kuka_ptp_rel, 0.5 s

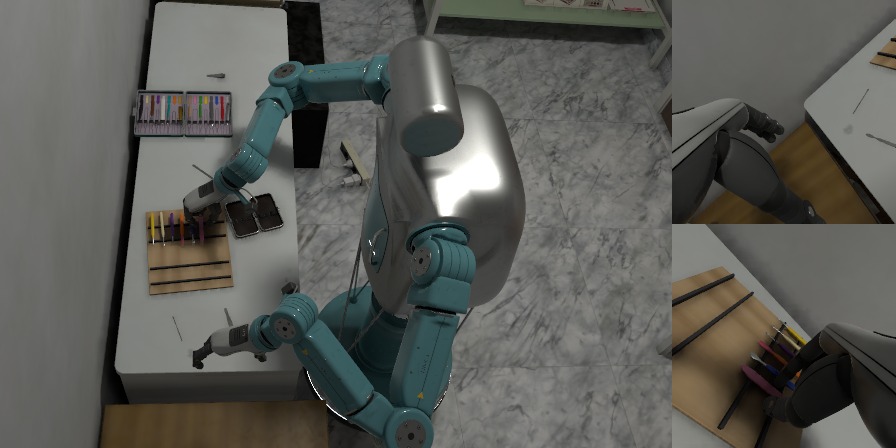R joints 67 28 -75 106 28 -81 68, 532 -79 209, 0 0 -100, 100 8 0, 6, tips 15 31 124, 16 62 125, 6 44 74. L joints 34 60 -12 131 51 -91 40, 465 322 334, 0 0 -100, -100 0 0, 96, tips 15 12 123, 21 -106 124, 4 -106 125. Torso joints 256. Base. Camera 471 874 1598, -15 -56 -82, -99 9 13

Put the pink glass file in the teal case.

R: PTP_REL {A1 -0.55, A2 0.23, A3 -0.13, A4 1.04, A5 -0.59, A6 -0.50, A7 0.56}
R: GRIP(6.6)
